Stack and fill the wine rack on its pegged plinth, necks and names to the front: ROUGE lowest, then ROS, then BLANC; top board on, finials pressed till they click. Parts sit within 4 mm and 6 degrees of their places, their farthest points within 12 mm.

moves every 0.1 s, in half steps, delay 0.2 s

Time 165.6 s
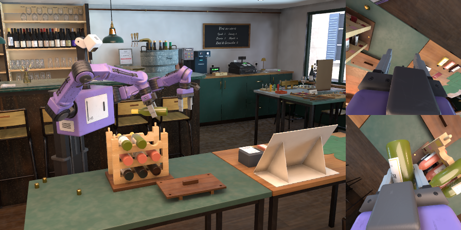C513 R479602687537593497491500400054e399535632 L520602723500600500574500568061e470570787

R496496502 B505501590
B505501590
B504501589
B504501588
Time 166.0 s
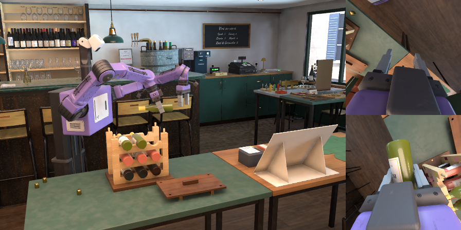C513 R486602717537593506516500401054e421535644 L517602762500600500555500584061e452570811

B504501587
B504501584
B503501579
R499496498 B503501575
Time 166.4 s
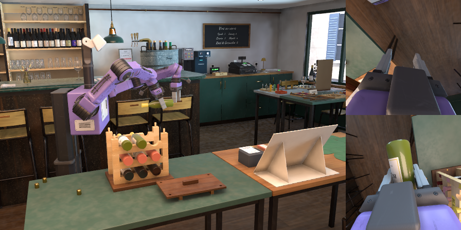C513 R484602746535593515539500408054e439535660 L504602797500600500533500594061e430570830

B503501570
L498498496 B503501563
B503501556
B502501548
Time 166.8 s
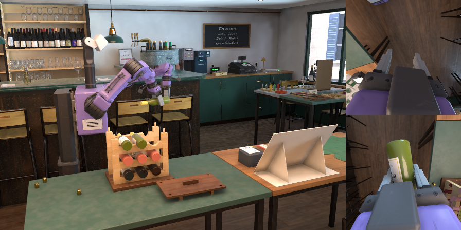C513 R478602770531593521556500417054e451535676 L487602823500600500514500599061e408570841

R500496496 B501501540
L500500496 B501501531
L500498496 B501501524
B500501514
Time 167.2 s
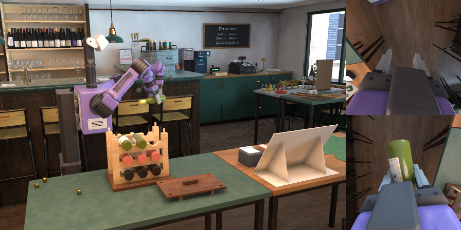C513 R473602782528593525565500424054e457535686 L476602837500600500502500600061e395570845

R501498497 L503500496 B501501505
B506501498
B516501494
B526500487
